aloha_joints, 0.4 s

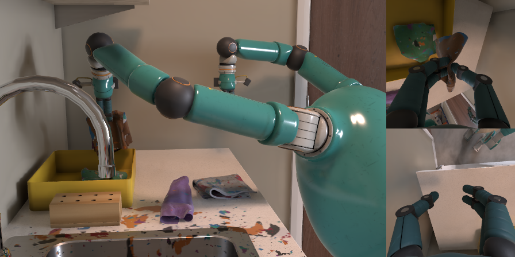R joints 138 52 -83 90 117 -96 -64, 488 -55 148, 0 0 -100, -68 74 0, 45, tips 0 -32 146, 12 31 146, -12 30 146. L joints 117 88 -68 69 -65 87 -32, 611 389 192, 35 -35 -87, 61 -61 50, 0, tips 0 8 144, 12 -9 146, -12 -8 146. Torso joints 394. Base. Camera -451 1310 412, 61 -77 -18, -78 -62 -1
[2.046, 1.529, -1.180, 1.202, -1.140, 1.510, -0.554, 0.00, 0.000, 0.008, 0.144, 0.012, -0.009, 0.146, -0.012, -0.008, 0.146, 2.403, 0.900, -1.442, 1.567, 2.035, -1.668, -1.114, 0.36, 0.000, -0.032, 0.146, 0.012, 0.031, 0.146, -0.012, 0.030, 0.146, 0.394, 0.000, 0.000, 0.000]

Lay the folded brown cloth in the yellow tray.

[1.967, 1.575, -1.173, 1.280, -1.111, 1.398, -0.550, 0.00, 0.000, 0.001, 0.140, 0.012, -0.004, 0.144, -0.012, -0.002, 0.144, 2.403, 0.900, -1.442, 1.567, 2.035, -1.668, -1.114, 0.36, 0.000, -0.032, 0.146, 0.012, 0.031, 0.146, -0.012, 0.031, 0.146, 0.394, 0.000, 0.000, 0.000]
